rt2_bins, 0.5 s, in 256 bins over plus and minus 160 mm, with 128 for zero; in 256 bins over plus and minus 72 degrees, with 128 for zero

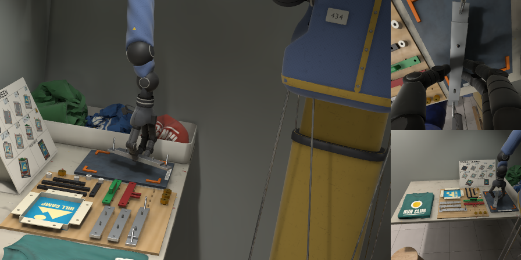R 177 -627 88, -2 0 -100, -100 9 2, 24, tips 0 -23 175, 15 24 177, -15 23 177. Camera 2032 233 803, -90 -33 -28, -38 91 15

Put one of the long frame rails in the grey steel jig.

0 51 71 116 128 128 161 240 128 128 128 128 128 128 128 128 128
